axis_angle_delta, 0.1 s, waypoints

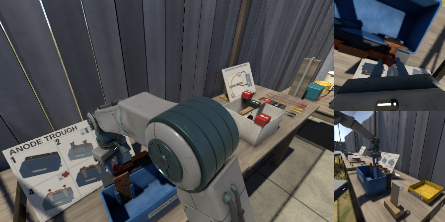R 388 376 161, -1 -1 -100, -89 46 0, 37. Base. Camera 13 156 657, 84 6 -53, 7 -100 0

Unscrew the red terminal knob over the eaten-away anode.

position: 0.0 0.1 0.1; rotation: 0.00 0.00 1.00 27.8; gripper: 0.1
